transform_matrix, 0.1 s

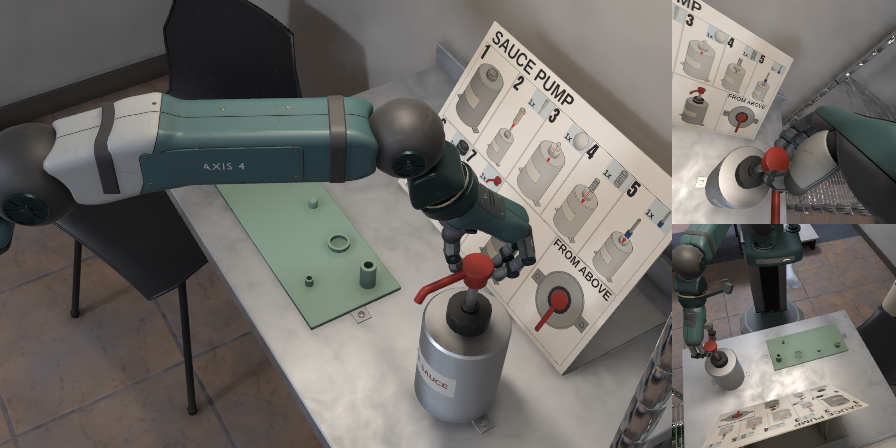R 746 -202 262, -6 7 -100, 93 -36 -8, 33, tips 15 22 124, 24 70 126, 7 71 126. Camera 353 -771 1075, 24 62 -74, 94 -35 0
matrix: 0.366 0.929 -0.056 0.746 0.930 -0.362 0.065 -0.202 0.041 -0.076 -0.996 0.262; gripper: 0.033; thumb: 0.015 0.022 0.124; index: 0.024 0.070 0.126; middle: 0.007 0.071 0.126

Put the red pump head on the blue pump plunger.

matrix: 0.324 0.946 -0.027 0.745 0.946 -0.323 0.024 -0.201 0.014 -0.033 -0.999 0.273; gripper: 0.043; thumb: 0.015 0.016 0.124; index: 0.023 0.077 0.126; middle: 0.007 0.076 0.126
